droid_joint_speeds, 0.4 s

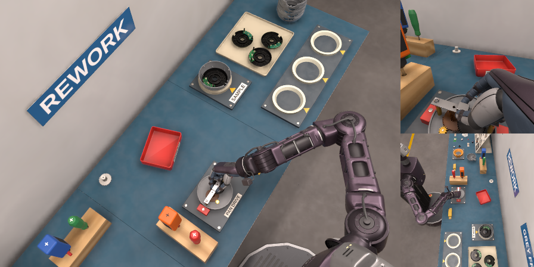R joints 70 59 -84 125 50 -40 85, 461 -62 82, -6 61 -79, 99 10 0, 3, tips 13 28 104, 14 50 105, 5 37 54, -8 33 49, -18 33 44. Torso joints 590. Base. Camera 254 181 1177, 31 -30 -91, -76 -65 -4

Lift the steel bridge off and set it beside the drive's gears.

[0.05, 0.01, 0.02, 0.02, 0.06, -0.04, -0.01, 1.00, 0.000, 0.000, 0.000, 0.000, 0.000, 0.000, 0.000, 0.003, -0.004, 0.000, 0.000, 0.000, -0.001, 0.003, -0.001, 0.000, 0.000, 0.000, 0.000]
